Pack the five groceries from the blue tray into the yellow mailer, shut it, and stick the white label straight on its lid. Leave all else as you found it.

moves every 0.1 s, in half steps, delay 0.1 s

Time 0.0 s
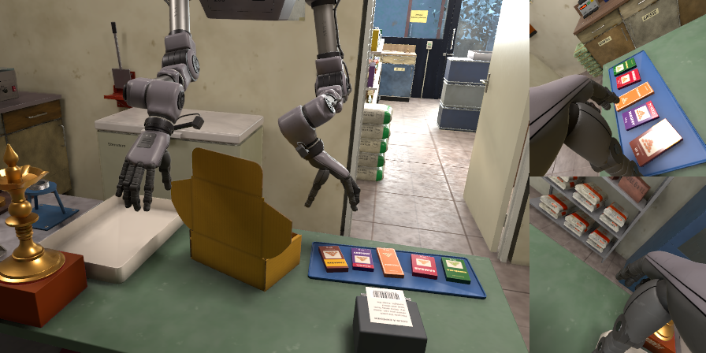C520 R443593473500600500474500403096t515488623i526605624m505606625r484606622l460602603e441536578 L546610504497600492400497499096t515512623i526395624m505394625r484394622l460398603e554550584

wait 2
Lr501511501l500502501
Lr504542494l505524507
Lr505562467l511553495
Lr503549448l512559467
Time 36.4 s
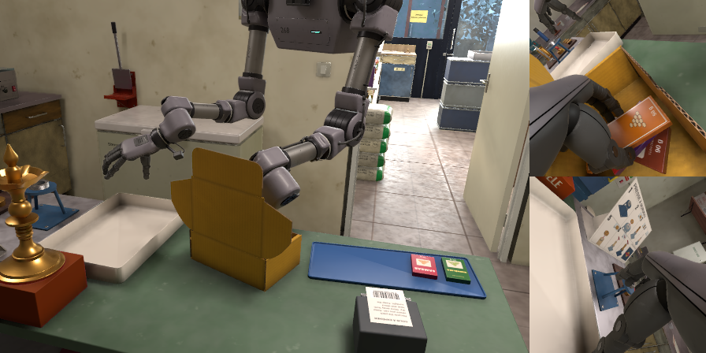C520 R402613555458587525418475449096t515488623i526605624m505606625r484606622l460602603e490572624 L493638498499600501581501442044t515483624i523424625m505424625r488457556l472460551e557569542

Lt500501500i500499500m500499500
hold
Lt500501500i500499500m500499500
Li500499500m500499500
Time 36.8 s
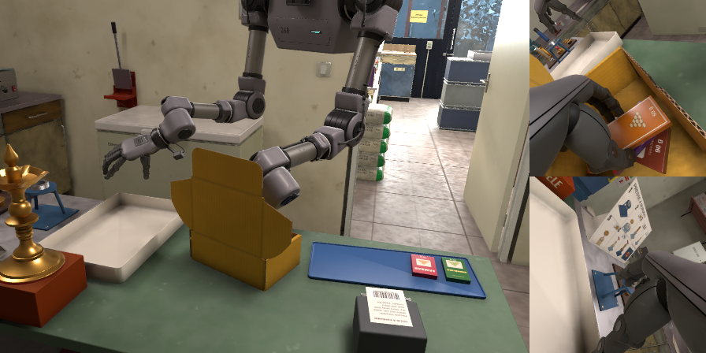C520 R402613555458587525418475449096t515488623i526605624m505606625r484606622l460602603e490572624 L493638498499600501581501442047t515485624i523423625m505422625r488457556l472460551e558569542

Lt500503500i500497500m500497500
Lt500504500i500496500m500496500
Lr500501503l500501502
Li500498500r500502506l501502505
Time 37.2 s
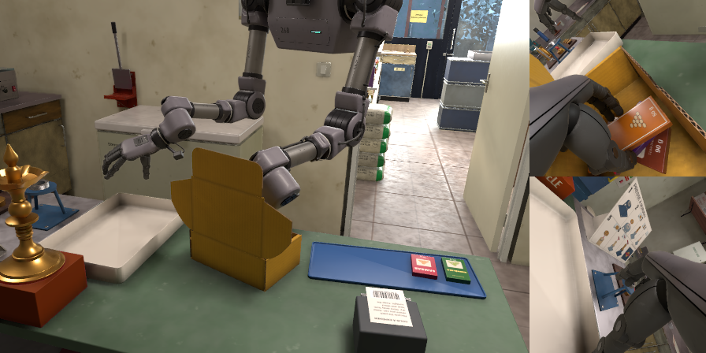C520 R402613555458587525418475449096t515488623i526605624m505606625r484606622l460602603e490572624 L493638498499600501581501442054t515488624i524419625m505419625r488457556l472460551e558569542

L500494500r500503507l501502506
L500466500r500501506l500501505
L500436500t500501500i500498500m500498500r500500504l500501504
L500412500t500504500i500496500m500496500
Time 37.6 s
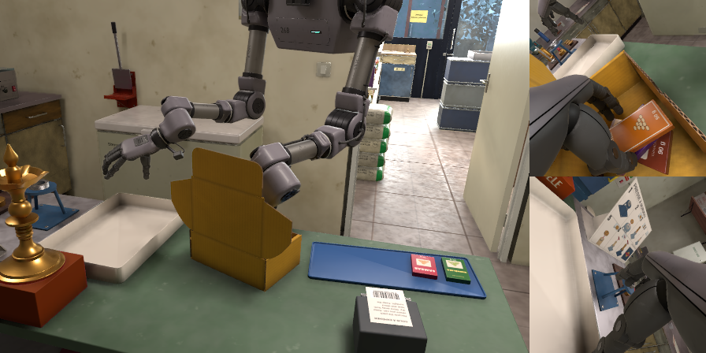C520 R402613555458587525418476449096t515488623i526605624m505606625r484606622l460602603e490572624 L493634498499600501581501442056t515489624i524418625m505418625r489460564l473462557e558570542

L506406499t500501500i500499500m500498500
L538428502502498504500t500504500i500497500m500496500r500500501
L577458503504496509500t500506500i501494500m500494500
L608488508506496513500
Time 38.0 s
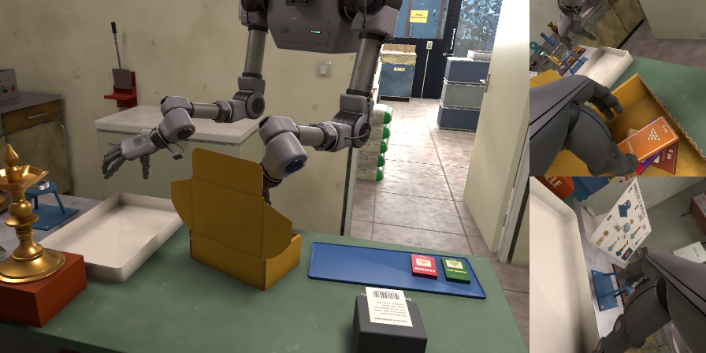C520 R401613555458587525418475449096t515488623i526605624m505606625r484606622l460602603e490572624 L497617498497600501582503443063t515492624i524414625m505414625r489460566l473463559e563571544

L614508507506496513500
L616518502506496513500
L615518494506496508500
L616520487505494506500
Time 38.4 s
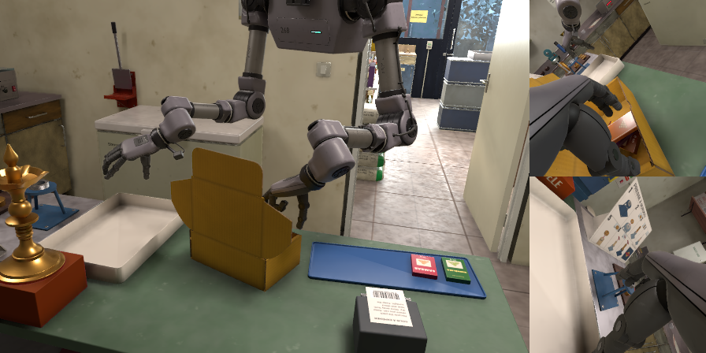C520 R402613555458587525418476449096t515488623i526605624m505606625r484606622l460602603e489572624 L520618499488599504583512445072t515497624i524410625m505409625r489460566l473463559e593569541

L613520481504492505500
L611522482504490503500
L612522484503490501500
L615524489502490499500
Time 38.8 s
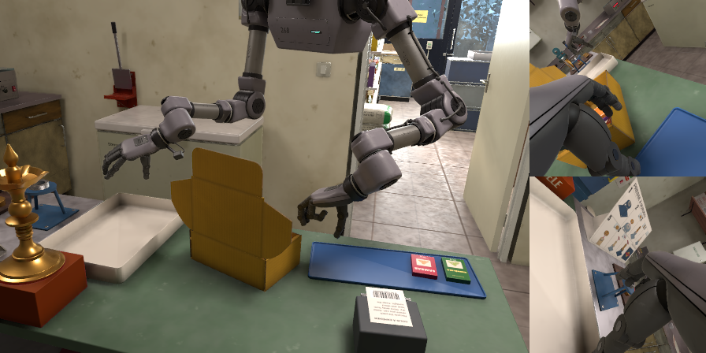C520 R402613555458587525418476449096t515488623i526605624m505606625r484606622l460602603e489572624 L543622496486599506586516451072t515497624i524410625m505409625r489460566l473463559e620556533

L613522490501490497500
L614520492501488497500
L610518494500486496500
L612518497498486492500
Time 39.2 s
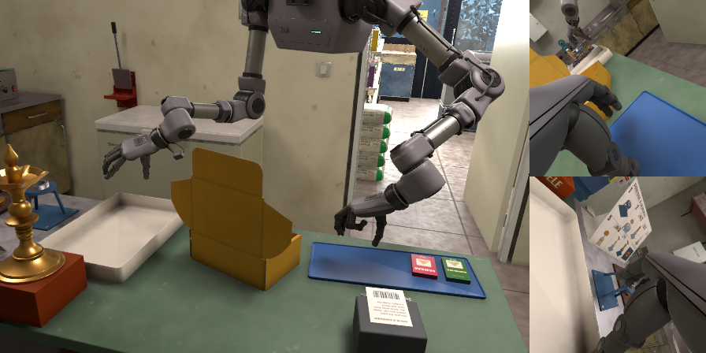C520 R402613555458587525418476449096t515488623i526605624m505606625r484606622l460602603e489572624 L566627494487599506589515458072t515497624i524410625m505409625r489460566l473463559e637538527

L613516499497486490500
L611512500497484490500
L607510502497484488500
L593508504496486487500
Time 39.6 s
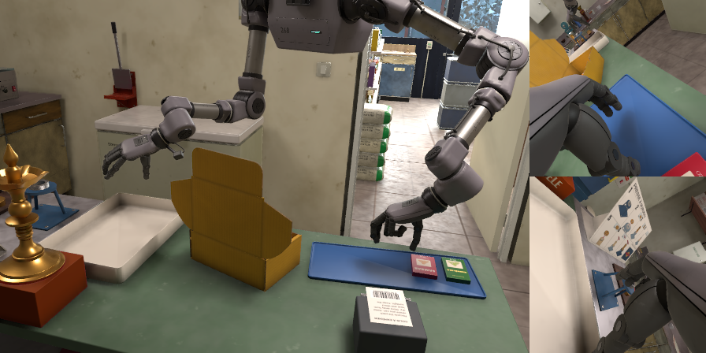C520 R402613555458587525418476449096t515488623i526605624m505606625r484606622l460602603e489572624 L589630493493600503594508468072t515497624i524410625m505409625r489460566l473463559e644521521

L571506506497488488500
L539504503
L515502499
L500500500
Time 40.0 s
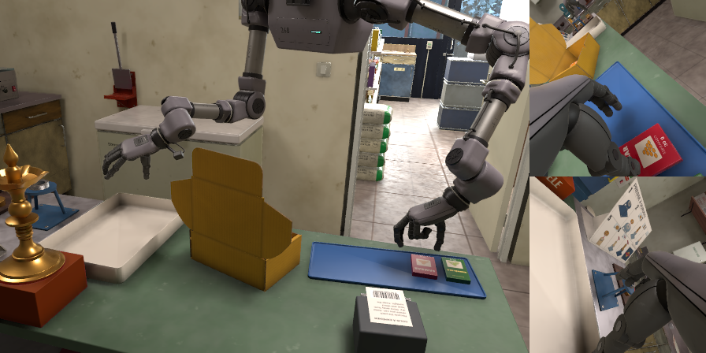C520 R402613555458587525418476449096t515488623i526605624m505606625r484606622l460602603e490572624 L602631494499600500597501474072t515497624i524410625m505409625r489460566l473463559e646512517

hold
hold
hold
L513524496t500497500i500501500m500501500
L525546492t500492500i500503500m500503500r500500499l500500499
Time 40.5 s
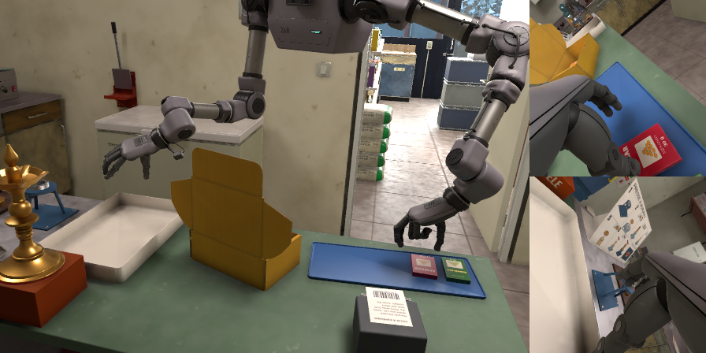C520 R402613555458587525418475449096t515488623i526605624m505606625r484606622l460602603e490572624 L602631493499600500597501474072t515497624i524410625m505409625r489460566l473463559e646512517

L523554498t500498500i500502500m500501500r500501500l500500501
L516548497m500501500r500501500l500500501
L508538498r500500501
L503532501
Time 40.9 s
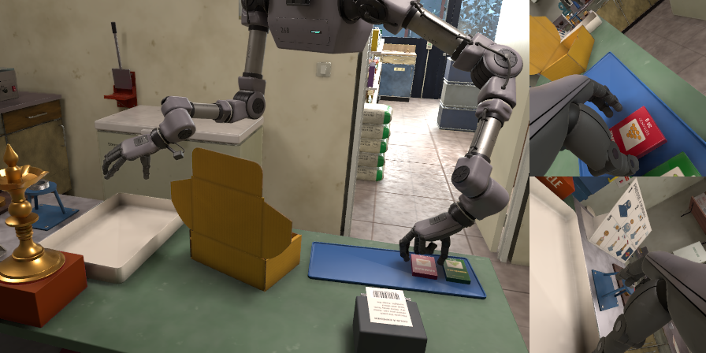C520 R402613555458587525418475449096t515488623i526605624m505606625r484606622l460602603e490572624 L607641492499600501597502474067t515494624i524412625m505411625r489461566l473463560e644526526

L500520500
hold
hold
hold
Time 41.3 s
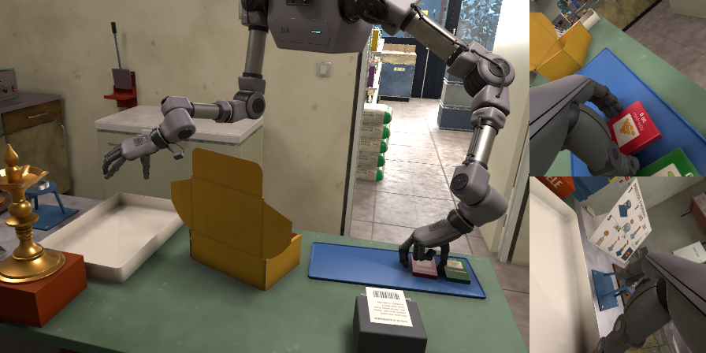C520 R402613555458587525418475449096t515488623i526605624m505606625r484606622l460602603e490572624 L607645492499600500597501474068t515494624i524412625m505411625r489460567l473463560e642532528

Lt500497500i500502500m500502500
Lt500494500i499506500m500505500
Lt500491500i499509500m500508500
Lt500495500i499506500m500510500
Lt500501500i500500501m500505500
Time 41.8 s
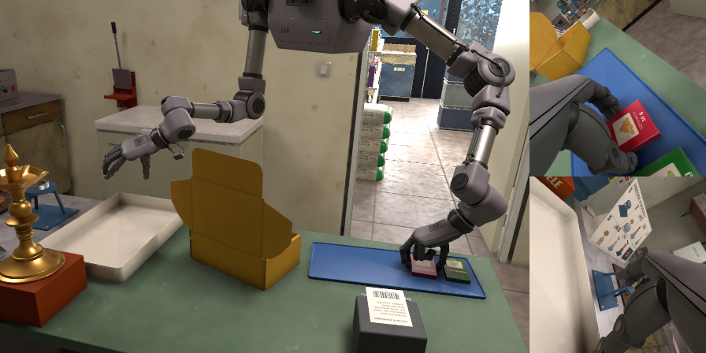C520 R402613555458587525418475449096t515488623i526605624m505606625r484606622l460602603e490572624 L607645492499600500597501474056t515489624i524418625m505417625r489460567l473463560e642532528

Lt500496500i500501500m500499500r500500499l500500499
Lt501490500i500503500m500500499r500500497l500500498
Lt501485499i500506499m500503499l500500497
Lt501488499m500505499r500500497
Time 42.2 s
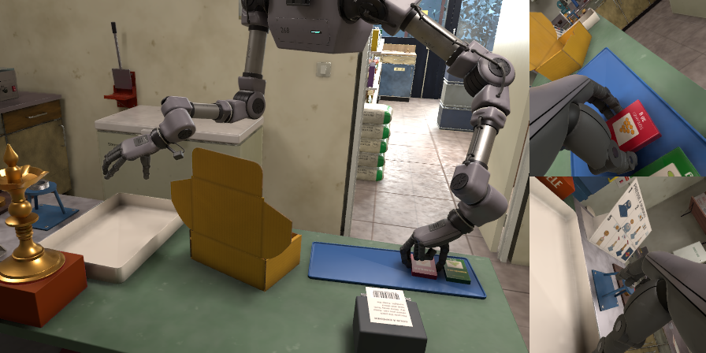C520 R402613555458587525418475449096t515488623i526605624m505606625r484606622l460602603e490572624 L607645492499600500597501474056t515488624i524418626m505417625r489460565l473463558e642532528

Li499507499m500506499r500500497l500500497
Lr500500497
Lr500500497l500500498
Lr500500497l500499498
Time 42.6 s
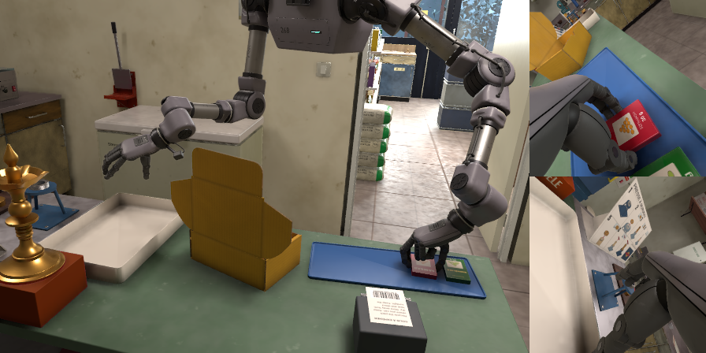C520 R402613555458587525418475449096t515488623i526605624m505606625r484606622l460602603e490572624 L607645492499600500597501474055t515488624i524418625m505418625r489460561l473463555e642532528

L500494500
L502472499t501488499r500499497l500499498
L496446497
L479428492501504502500
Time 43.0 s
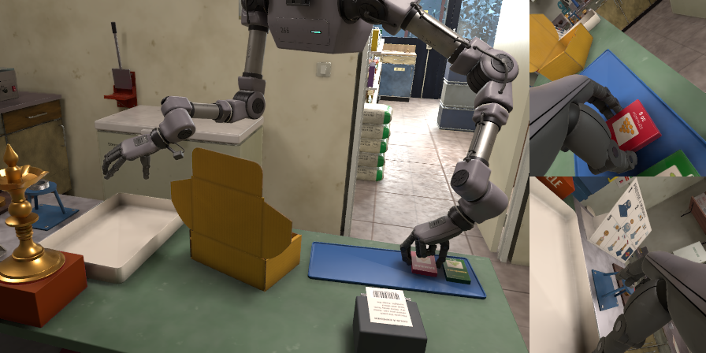C520 R402613555458587525418475449096t515488623i526605624m505606625r484606622l460602603e490572624 L607641492499600500597501474055t515488624i524418625m505418625r488459557l473462553e644529527

L452426492504508505500r500499499l500499499
L421442491505514506500
L399462493505516506500
L387476496505514506500
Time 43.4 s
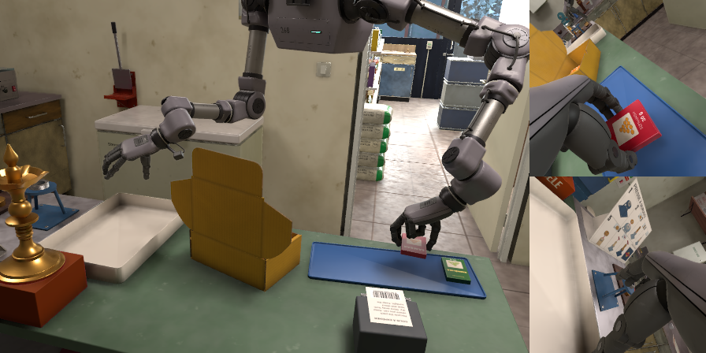C520 R402613555458587525418475449096t515488623i526605624m505606625r484606622l460602603e490572624 L595628491496600502594504468055t515488624i524418625m505418625r488458556l472461552e645514516

L386478497504512505500
L385478500502510504500
L388480503500510504500
L385482506498508505500
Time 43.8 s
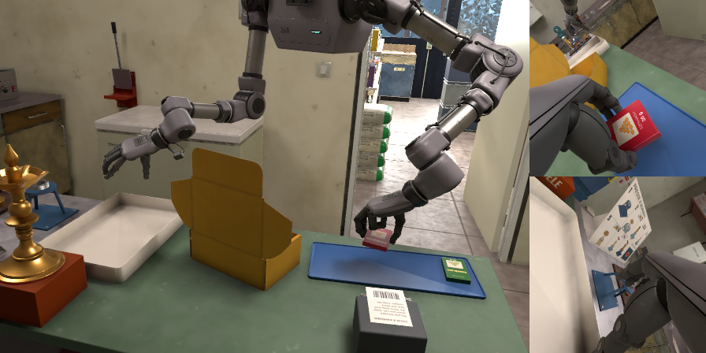C520 R402613555458587525418475449096t515488623i526605624m505606625r484606622l460602603e490572624 L572623491494600505591508460055t515488624i524418625m505418625r488458556l472461552e641526520

L386482508499508503500
L389482509497508499500
L388480507497508499500
L387480510497506499500
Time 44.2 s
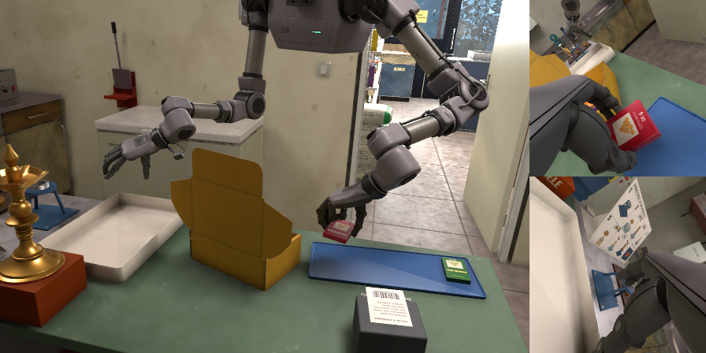C520 R402613555458587525418475449096t515488623i526605624m505606625r484606622l460602603e490572624 L548620492493600505588508454055t515488624i524418625m505418625r488458556l472461552e630546528

L385478511497506499500
L389478513497506499500
L391478512496508497500
L389480513496508497500
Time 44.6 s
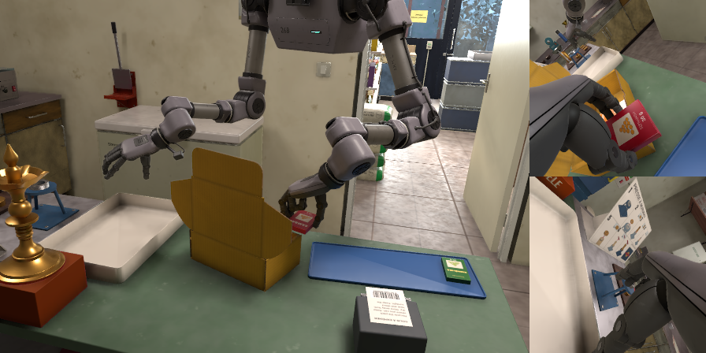C520 R402613555458587525418475449096t515488623i526605624m505606625r484606622l460602603e490572624 L525615495494600503586507450055t515488624i524418625m505418625r488458556l472461552e606564536

L384482513496508497500
L384490513496508495500
L394504515497508495500
L420538514498508496500
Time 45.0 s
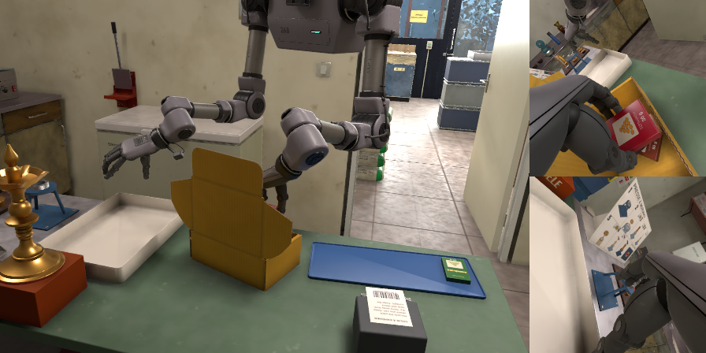C520 R402613555458587525418475449096t515488623i526605624m505606625r484606622l460602603e490572624 L502613497497600501583503445055t515488624i524418625m505418625r488458556l472461552e575572542

L456572510498506496500
L485592505
L496588502
L502568499
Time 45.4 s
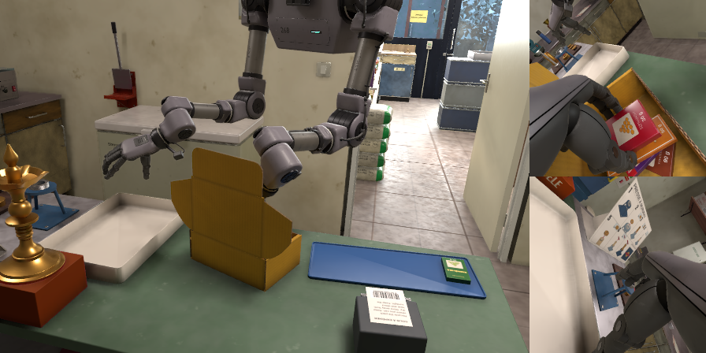C520 R402613555458587525418475449096t515488623i526605624m505606625r484606622l460602603e490572624 L493627499500600501581501442055t515488624i524418625m505418625r488458556l472461552e560571545

L504546498
L502520499
L502508499
hold
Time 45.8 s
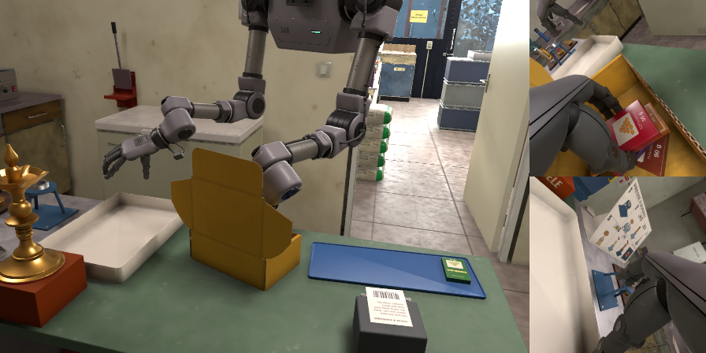C520 R402613555458587525418475449096t515488623i526605624m505606625r484606622l460602603e490572624 L493635499499600501582501442055t515488624i524418625m505418625r488458556l472461552e559570544

hold
Lt500491499i500505500m500504500r500499500l500499499
Lt500497500i500502500m500501500l500499500
Lt500501500i500499500m500499500r500501500l500501500
Lr500501500l500501501
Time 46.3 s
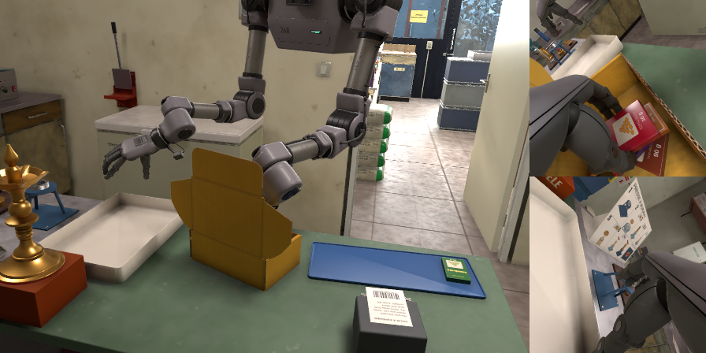C520 R402613555458587525418475449096t515488623i526605624m505606625r484606622l460602603e490572624 L494635499499600501582501442055t515488624i524418625m505418625r488457556l472460551e559570544

Lt500501500i500499500m500499500
Li500499500m500499500
Lt500503500i500497500m500497500
Lt500505500i500496500m500495500r500501503l500501502
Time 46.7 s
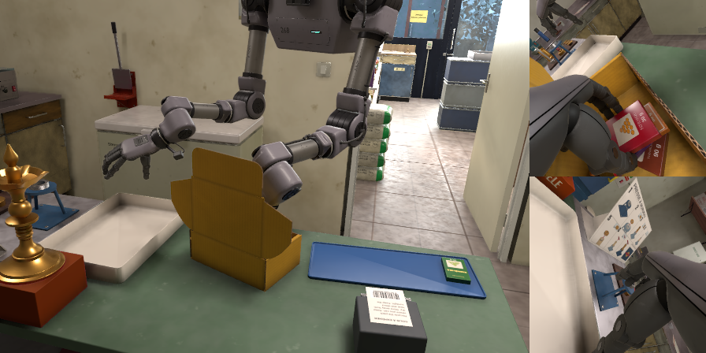C520 R402613555458587525418475449096t515488623i526605624m505606625r484606622l460602603e490572624 L494635499499600501582501442059t515490624i524417625m505416625r488458556l472461552e559570544

Lt500504500m500497500r500501505l500501504
Li500498500r500501507l500501505
L500494500r500501506l500501505
L500466500r500500504
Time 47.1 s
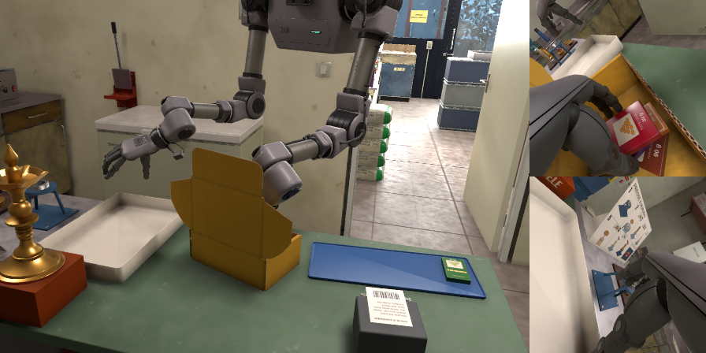C520 R402613555458587525418475449096t515488623i526605624m505606625r484606622l460602603e490572624 L494635499499600501582501442067t514494624i524413625m505412625r489460561l473462556e559570544

L500434500t501498500i500502500m500502500r500500503l500500502
L505410497498498501500t501495500i500505500m500505500
L516406497496494500500i499505500
L544430494489484501500t500495500i500505500m500505500
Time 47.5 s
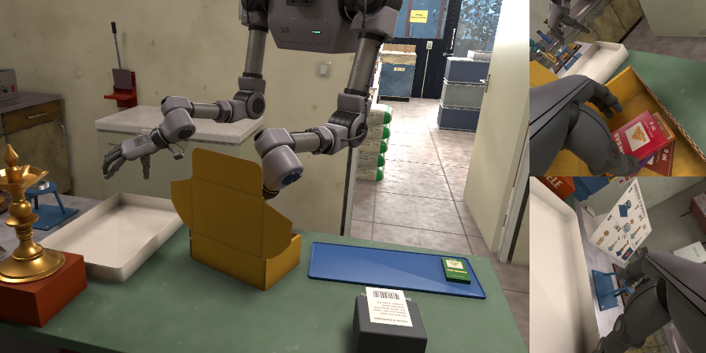C520 R402613555458587525418475449096t515488623i526605624m505606625r484606622l460602603e490572624 L494623499499600500582501443063t515492624i524415625m505415625r489460566l473462559e561571546

L573462494481476502500t500498500i500501500m500501500
L591484496477470502500t500494500i500503500m500503500r500500498l500500499
L593494500475470503500t500498500i500501500m500501500r500500499l500500501
L589496502475470503500t500497500i500502500m500502500l500501500
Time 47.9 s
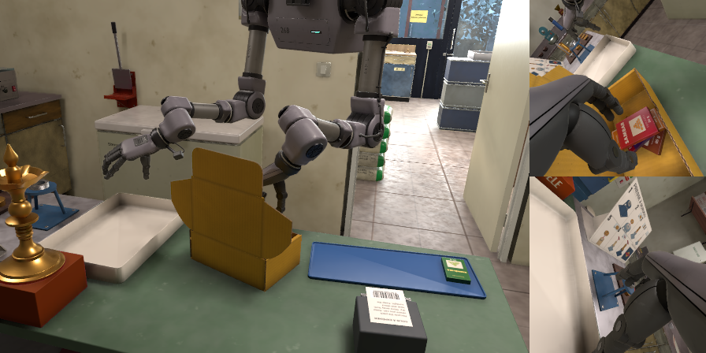C520 R402613555458587525418476449096t515488623i526605624m505606625r484606622l460602603e489572624 L507613497498599487590496456054t515488624i524419625m505418625r489460566l473462559e576573553

L593496504475470503500t500501500i500499500m500500501r500500501l500500501
L597498503474470501500m500500501
L601502503474470501500m500499500
L605506496473472500500m500500499
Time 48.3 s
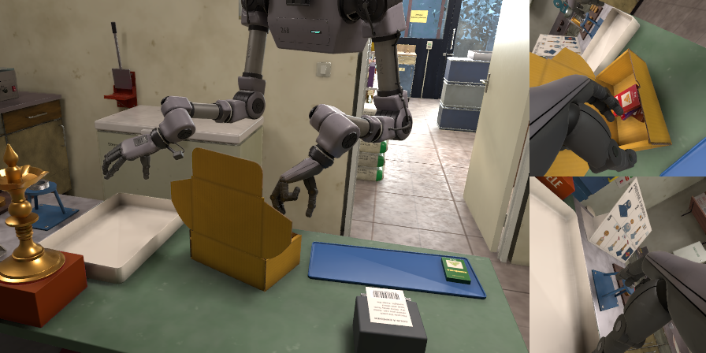C520 R402613555458587525418476449096t515488623i526605624m505606625r484606622l460602603e489572624 L526612497501595470597492478052t515486624i524419625m505419626r489460566l473462560e600570564

L612508493475472499500
L611512487478476500500i500501500
L611516482481482502500
L612524480487488506500
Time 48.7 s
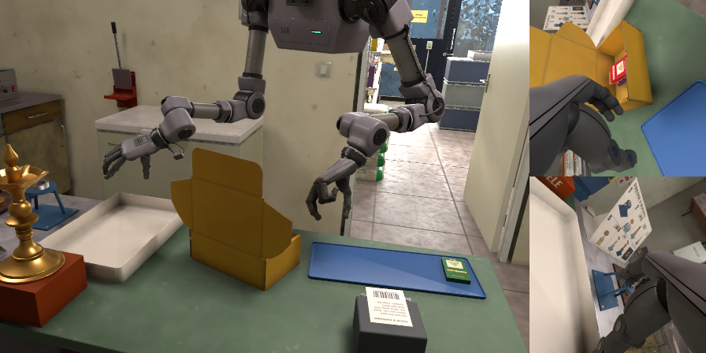C520 R402613555458587525418476449096t515488623i526605624m505606625r484606622l460602603e489572624 L548613495508589455600490498052t515487624i524419625m505420625r489460566l473462560e624557571

L612530480494494512500
L609538481501502517500
L608542484510508522500
L609538483517510525500
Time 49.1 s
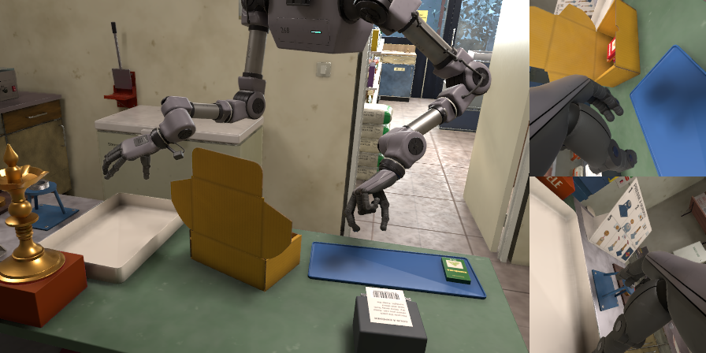C520 R402613555458587525418476449096t515488623i526605624m505606625r484606622l460602603e490572624 L571619491504587452600498503052t515487624i524420625m505420625r489460566l473462560e647535558

L613526477517508525500
L616514478518510520500
L612508484522514514500
L594508497525518501500
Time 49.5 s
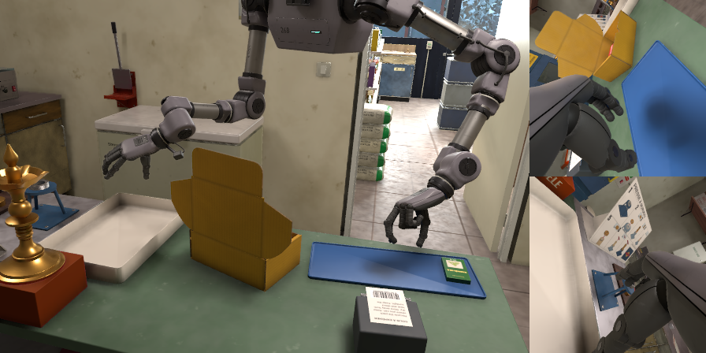C520 R402613555458587525418476449096t515488623i526605624m505606625r484606622l460602603e489572624 L594625487486592463599514497052t515487624i524420625m505419625r489460566l473462560e653521544

L578512509529520491500
L561514515529520482500
L551518518527520478500
L542518518527518478500
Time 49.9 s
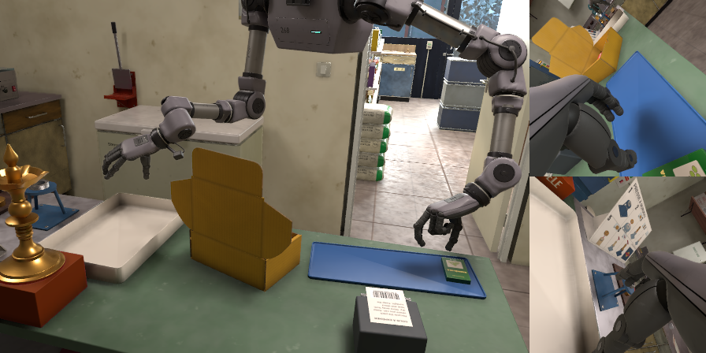C520 R402613555458587525418475449096t515488623i526605624m505606625r484606622l460602603e490572624 L611628489487598483598511486052t515487624i524420625m505419625r489460566l473462560e652519536

L535516517524516482500
L522508509516510488500
hold
L500500500
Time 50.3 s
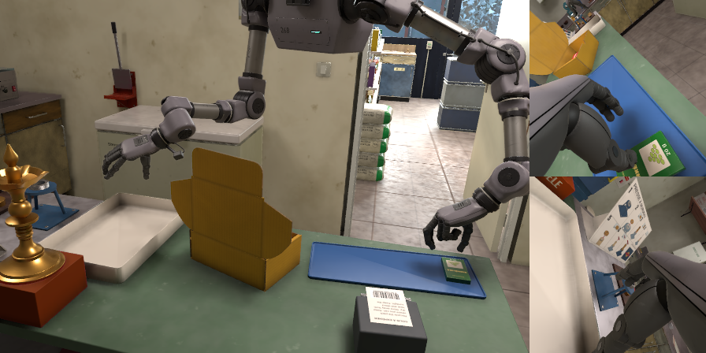C520 R402613555458587525418475449096t515488623i526605624m505606625r484606622l460602603e490572624 L619631493498600500597502476052t515487624i524420625m505419625r489460566l473462560e649522533

hold
hold
hold
L514518491500502500500t500504500i500496500m500497500
L529538482t500507500i501494500m500494500
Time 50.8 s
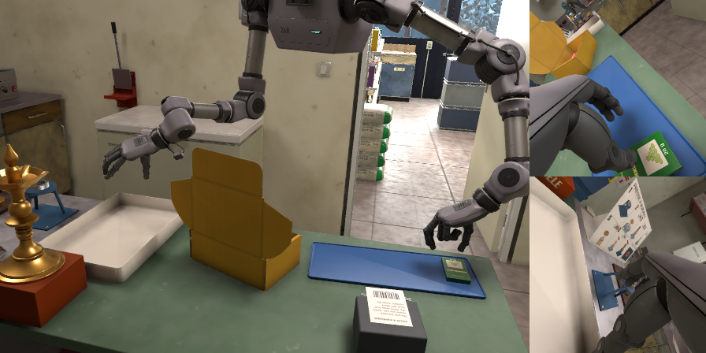C520 R402613555458587525418475449096t515488623i526605624m505606625r484606622l460602603e490572624 L619631493499600500597501476052t515487624i524420625m505419625r489460566l473462560e649522533

L531548481t500506500
L524546484
L514540491499502498500i500499500
L504532498
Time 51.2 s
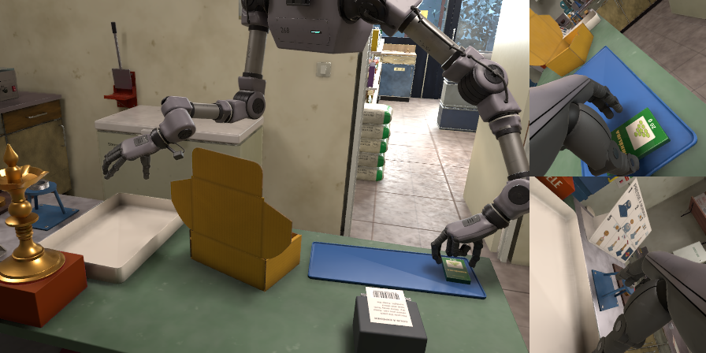C520 R402613555458587525418475449096t515488623i526605624m505606625r484606622l460602603e490572624 L625641489498600500597502475064t515493624i524414625m505414625r489460566l473462560e642536533

L492522502
L486512502
L487506502
L495502503
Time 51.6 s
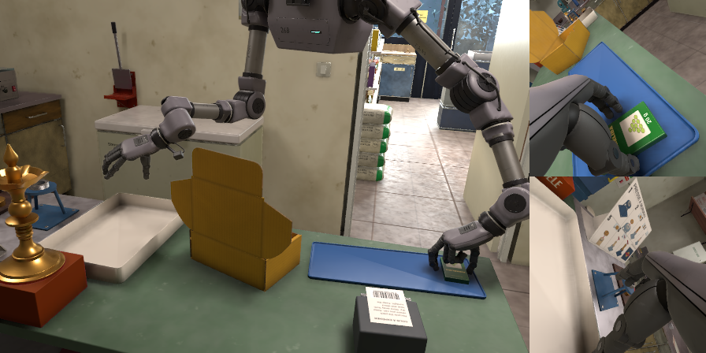C520 R402613555458587525418475449096t515488623i526605624m505606625r484606622l460602603e490572624 L623645489499600500597501475065t515493624i524414625m505414625r489460566l473462560e637541533

hold
Lt500498500i500502500m500502500
Lt500495500i499505500m500505500
Lt500492500i499508500m500508500
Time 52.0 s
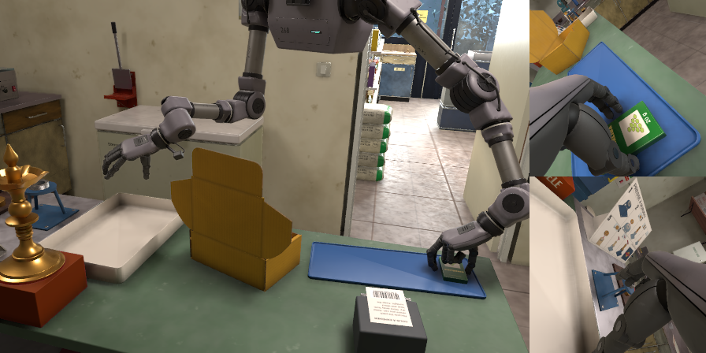C520 R402613555458587525418475449096t515488623i526605624m505606625r484606622l460602603e490572624 L623645489499600500597501475063t515493624i524415625m505415625r489460566l473462560e637541533

Lt500490500m500510500
Lt500496500i500505500m500505500
Lt500498500i500501500m500499500l500500499
Lt500493499i500503499m500501499r500500498l500500498
Lt501488499i500504500m500504499r500500497l500500497
Li500505500m500505499r500500497
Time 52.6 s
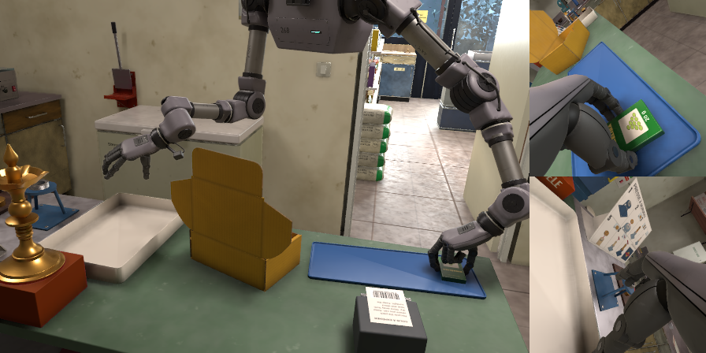C520 R402613555458587525418475449096t515488623i526605624m505606625r484606622l460602603e490572624 L623645489499600500597501475053t515488625i523420625m505420625r489460565l473462559e637541533

Lt501488499i499507500m500507499r500500497l500500498
Li499508499r500500497l500500498
Lr500500497l500500498
Lr500499497l500500498
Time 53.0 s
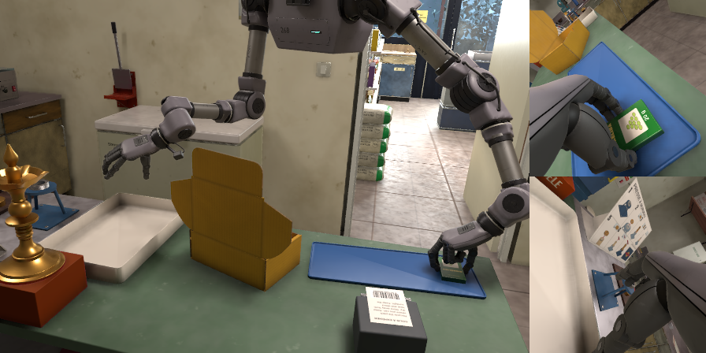C520 R402613555458587525418475449096t515488623i526605624m505606625r484606622l460602603e490572624 L623645489499600500597501475051t515487624i523421626m505421625r489460561l473462556e637541533

L500496500
L502472499i500506499r500499498l500499498
L497444499
L476432496502498499500r500499498l500499498
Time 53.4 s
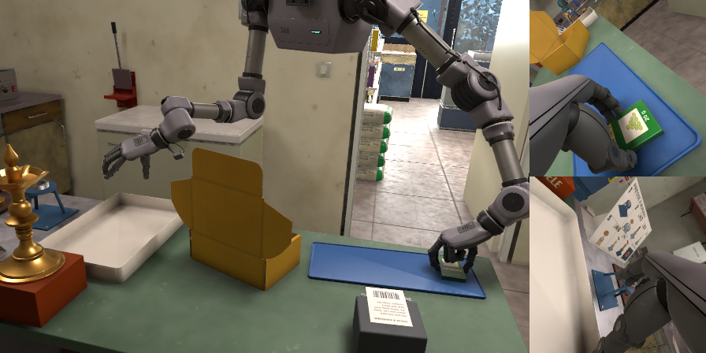C520 R402613555458587525418475449096t515488623i526605624m505606625r484606622l460602603e490572624 L623643489499600500597501475051t515487625i523421625m505421625r488459558l473462554e639539533

L446434495504496500500
L414454497505494502500
L394474500505492502500r500499499l500499499
L385486504505492502500
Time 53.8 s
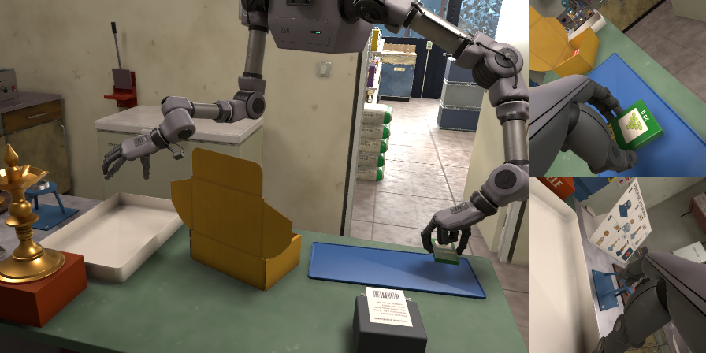C520 R402613555458587525418475449096t515488623i526605624m505606625r484606622l460602603e490572624 L614630489500600502597501477051t515487625i523421625m505421625r488458556l473461552e647524530

L383486505504492500500
L388484507503492501500
L384484509501492502500
L386484512501492502500
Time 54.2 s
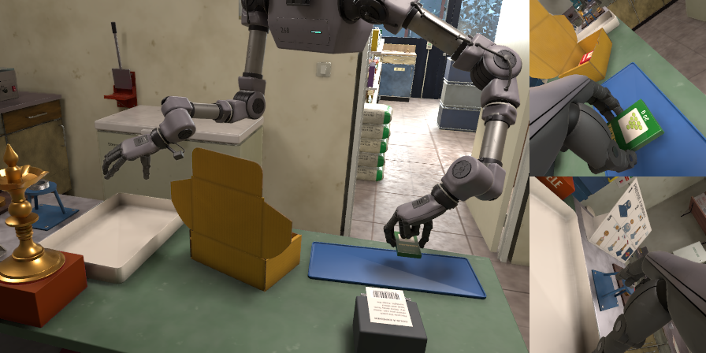C520 R402613555458587525418475449096t515488623i526605624m505606625r484606622l460602603e490572624 L590627490500600505599501483051t515487625i523421625m505421625r488457555l472460551e645527529

L384482513501492502500
L387482514501490502500
L385482515499490503500
L386482517499490503500
